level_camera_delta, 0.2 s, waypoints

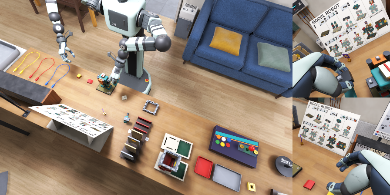R -470 951 767, 53 82 -22, -40 1 -92, 36, tips 13 15 105, 19 64 105, 5 63 106, -8 34 55. L -172 962 614, -29 96 6, 18 -1 98, 19, tips 13 -23 104, 21 -53 105, 6 -55 105, -9 -36 47. Base. Camera 1154, 5 89 45, 100 -6 0

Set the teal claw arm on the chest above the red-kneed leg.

R500500500500500500501t500500500i500501500m500500500r500500500 L482511509501505501485t502475490i498512495m499512495r500500500 B500500500
